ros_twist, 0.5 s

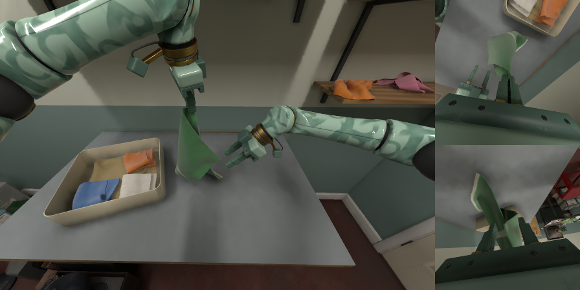R 506 -39 202, -3 70 -71, -100 -4 0, 46. L 514 71 388, 27 -1 -96, 88 42 24, 3. Base. Head 0 40. Camera 153 0 558, 77 0 -64, 0 -100 0

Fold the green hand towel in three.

right_twist: {linear: {x: 0.007, y: 0.076, z: -0.020}, angular: {x: -0.01, y: 0.00, z: -0.04}}
right_gripper: {position: 0.046}
left_twist: {linear: {x: 0.000, y: 0.000, z: 0.000}, angular: {x: 0.00, y: 0.00, z: 0.00}}
left_gripper: {position: 0.001}
cmd_vel: {linear: {x: 0.000, y: 0.000}, angular: {z: 0.000}}
head: {pan: 0.00, tilt: 0.00}
